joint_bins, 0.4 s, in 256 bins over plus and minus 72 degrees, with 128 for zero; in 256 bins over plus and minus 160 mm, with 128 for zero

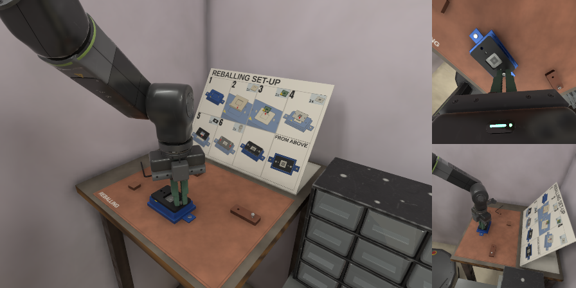R joints -45 41 87 0 52 151, 459 306 43, 0 0 -100, 96 -28 0, 7. Torso joints 395. Base. Camera 276 -117 402, 50 75 -44, 83 -55 0

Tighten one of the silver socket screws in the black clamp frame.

128 127 128 128 130 157 38 128 128 128 128
